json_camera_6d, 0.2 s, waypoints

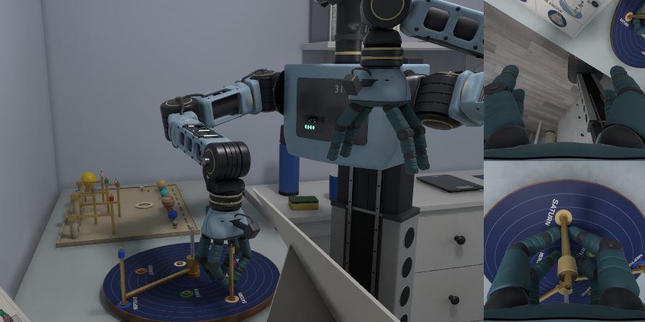R -34 214 873, -3 98 21, -79 10 -61, 5, tips 18 -10 130, 19 11 131, -19 11 131, -19 -10 131. L 206 -7 711, 0 98 21, -70 -15 70, 112, tips 19 66 131, 19 -66 131, -19 -66 131, -19 66 131. Base. Camera 448, 0 -98 -21
{"right": {"position": [-0.034, 0.214, 0.873], "rotation": [0.618, 0.182, -0.765, -0.785, 0.102, -0.611], "gripper": 0.005, "thumb": [0.018, -0.010, 0.130], "index": [0.019, 0.011, 0.131], "middle": [-0.019, 0.011, 0.131], "ring": [-0.019, -0.010, 0.131]}, "left": {"position": [0.206, -0.007, 0.711], "rotation": [-0.711, 0.150, -0.687, -0.703, -0.145, 0.696], "gripper": 0.112, "thumb": [0.019, 0.066, 0.131], "index": [0.019, -0.066, 0.131], "middle": [-0.019, -0.066, 0.131], "ring": [-0.019, 0.066, 0.131]}, "base": [0.000, 0.000, 0.000]}

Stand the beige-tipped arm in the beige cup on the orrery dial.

{"right": {"position": [-0.035, 0.216, 0.875], "rotation": [0.618, 0.184, -0.764, -0.785, 0.103, -0.611], "gripper": 0.010, "thumb": [0.018, -0.013, 0.130], "index": [0.019, 0.014, 0.130], "middle": [-0.019, 0.014, 0.131], "ring": [-0.019, -0.013, 0.131]}, "left": {"position": [0.205, -0.007, 0.711], "rotation": [-0.711, 0.150, -0.687, -0.703, -0.144, 0.696], "gripper": 0.112, "thumb": [0.019, 0.066, 0.131], "index": [0.019, -0.066, 0.131], "middle": [-0.019, -0.066, 0.131], "ring": [-0.019, 0.066, 0.131]}, "base": [0.000, 0.000, 0.000]}
